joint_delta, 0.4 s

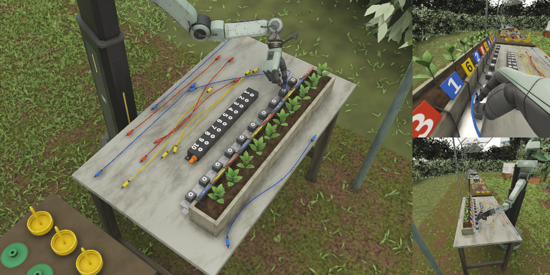R joints 36 36 64 -47 -95 130, 508 -533 880, 20 -51 -84, -94 -33 -3, 0, tips 20 45 148, 21 71 151, 9 54 78, -14 51 69. Torso joints 642. Base. Camera -613 -1542 2270, 36 52 -77, 83 -56 0

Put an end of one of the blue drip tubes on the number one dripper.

R494488499484515521500t501505499i501494498m500500500r500500500 B500500500
